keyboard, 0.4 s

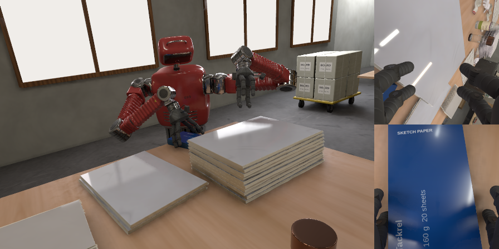R -29 428 1089, 37 86 -34, -67 0 -74, 126, tips 18 -78 145, 18 78 145, -18 74 147, -18 -74 147. L 213 237 977, -10 64 -76, 4 -76 -64, 60, tips 18 38 146, 18 -38 147, -18 -38 147, -18 38 147. Camera 455, -3 31 95, 100 9 0

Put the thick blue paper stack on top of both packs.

R> d8 r3 s2 q2 thumb 0 4 1 index 0 -1 1 L> x1
